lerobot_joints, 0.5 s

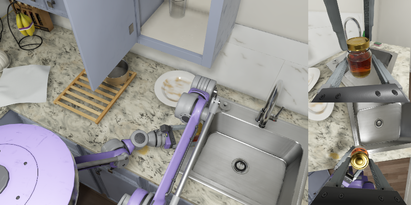R joints -2 11 74 0 86 -163, 480 -161 1202, 0 0 -100, -26 -97 0, 58. L joints -26 2 124 66 25 109, 482 -163 1141, 64 -74 -21, -76 -65 0, 69. Torso joints 333. Camera -91 -309 2120, 52 30 -80, 48 -88 -2
{"right_j1.pos": -1.9, "right_j2.pos": 11.1, "right_j3.pos": 73.8, "right_j4.pos": -0.1, "right_j5.pos": 86.1, "right_j6.pos": -163.2, "right_grip.pos": 73, "left_j1.pos": -25.9, "left_j2.pos": 2.0, "left_j3.pos": 123.9, "left_j4.pos": 66.0, "left_j5.pos": 24.5, "left_j6.pos": 109.1, "left_grip.pos": 87, "t1.pos": 332.7}

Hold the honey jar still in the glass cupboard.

{"right_j1.pos": -1.8, "right_j2.pos": 10.8, "right_j3.pos": 74.9, "right_j4.pos": 0.0, "right_j5.pos": 86.0, "right_j6.pos": -132.9, "right_grip.pos": 60, "left_j1.pos": -25.8, "left_j2.pos": 1.8, "left_j3.pos": 123.8, "left_j4.pos": 66.5, "left_j5.pos": 24.6, "left_j6.pos": 108.5, "left_grip.pos": 74, "t1.pos": 332.8}
